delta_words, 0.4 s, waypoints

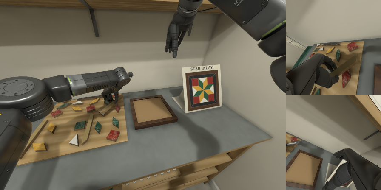R 120 74 440, 0 100 -1, 1 1 100, 96, tips 15 -12 123, 21 106 124, 4 106 125, -13 107 122, -28 104 102. L -189 376 485, -1 100 -1, 88 0 -48, 16, tips 15 -31 124, 24 -62 125, 6 -62 125, -10 -42 56, -22 -41 51. Base. Head 0 26. Camera 1301, 0 56 83, 100 0 0

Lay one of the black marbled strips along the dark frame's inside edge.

R right 0 L right 0 tipaway 0 close 15t502481494i499508498m500510496r500500500l501500501 B516500382
